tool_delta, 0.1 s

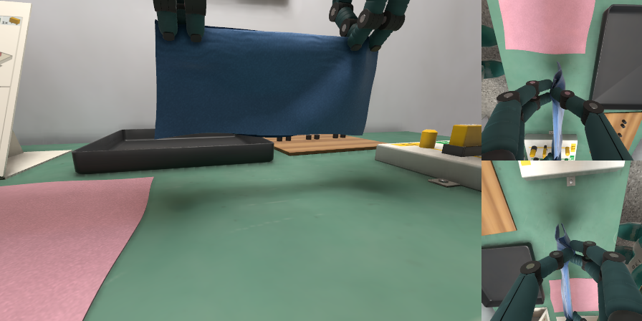R 128 -69 280, -1 100 0, 21 0 -98, 0, tips 0 9 140, 12 20 145, -12 19 145. L -56 -69 240, 0 100 0, -21 0 98, 0, tips 0 -8 141, 12 -22 145, -12 -21 146. Base. Head -14 14. Camera 102, 0 25 97, 100 0 0

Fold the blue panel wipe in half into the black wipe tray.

R493490499502500500500t500521483i500477490m500476490 L508510500498501500500t500477481i500525490m500526490 B500500500
